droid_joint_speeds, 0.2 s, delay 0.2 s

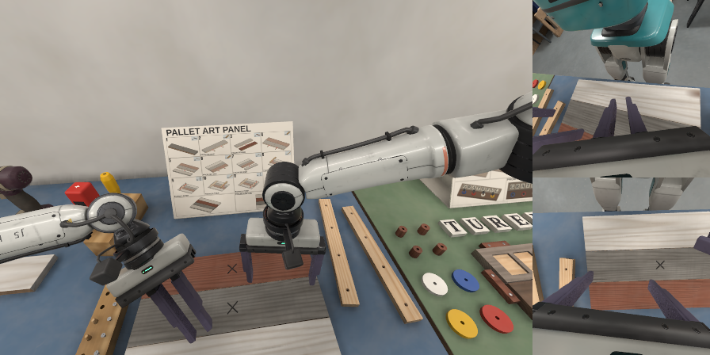R joints 100 15 -114 103 100 -69 86, 379 -33 96, -7 -2 -100, 5 100 -2, 128. L joints 71 58 -89 116 -67 71 -108, 279 126 107, -42 -48 -77, -46 84 -28, 22. Torso joints 376. Base. Head 0 40. Camera 155 0 575, 77 0 -64, 0 -100 0

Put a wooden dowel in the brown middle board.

[-0.06, -0.02, 0.03, 0.02, 0.07, -0.03, -0.02, 0.00, -0.31, 0.24, 0.07, -0.31, 0.57, -0.05, -0.43, 0.83, 0.000, 0.000, 0.000, 0.00, 0.00, 0.00]
